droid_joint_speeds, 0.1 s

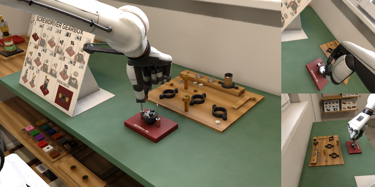R joints 20 -7 127 31 47 -89, 524 -45 105, 2 0 -100, 89 46 1, 0, tips 24 52 155, 26 79 157, 9 64 89, -15 61 80, -31 59 73. Torso joints 391. Base. Camera -20 -633 566, 58 65 -49, 71 -70 -8

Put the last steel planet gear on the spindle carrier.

[0.00, 0.14, 0.13, 0.30, -0.23, -0.24, 1.00, 0.000, -0.010, 0.001, -0.001, 0.014, 0.009, 0.000, 0.000, 0.000, 0.000, 0.000, 0.000, 0.000, 0.000, 0.000, 0.000, 0.000, 0.000, 0.00]
